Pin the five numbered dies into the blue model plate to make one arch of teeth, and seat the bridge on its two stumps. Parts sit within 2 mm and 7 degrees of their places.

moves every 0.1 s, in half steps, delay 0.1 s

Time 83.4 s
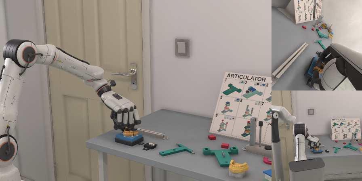C515 R486667710509599492582488443006t524547654i526584657m509564589r486561579l469560573e391569654

R507458492501490502500m500499508r500498504l501496506
R514464483501478502500m500500509r500498508l501498506
R519480476499468503500m500499508r500499507l500500505
R519492473500464504500m500499505r500499506l501500505
R522496474502464503500m500500503l501500502
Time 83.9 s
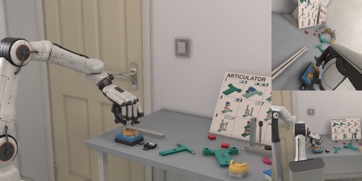C515 R489659707509599493590489457008t524545654i525587657m509562602r486558589l469556581e388566647

R522498474501462502500r500500503l501500502
R520498475501462502500r500500502
R519500473501464502500
R520498475501464502500l500500501
R520500475502462503500
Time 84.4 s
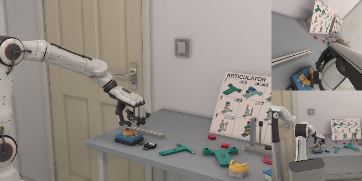C515 R495659701507600496599493490008t524546654i525587657m509562605r486557594l470556584e383563638

R520500475502464503500
R522500474502464503500
R522498474503464501500
R521496477503466501500
R520498478501468502500
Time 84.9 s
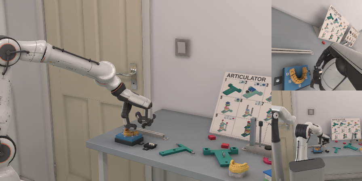C515 R501659694505600498597496525008t524546654i525587657m509562605r486557594l470556585e383563633

R520498478502468503500
R520498478502468503500
R520500478502468503500
R521500477501466502500
R523500476501464502500
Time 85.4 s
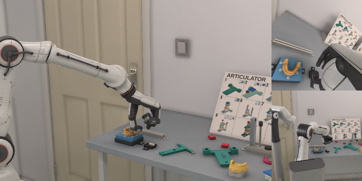C515 R506659689503600499585498553008t524546654i525587657m509562605r486557594l470556585e387564633

R523500476502462503500
R521512477502468503500
R520532478501480502500
R514546483501490502500
R504542491
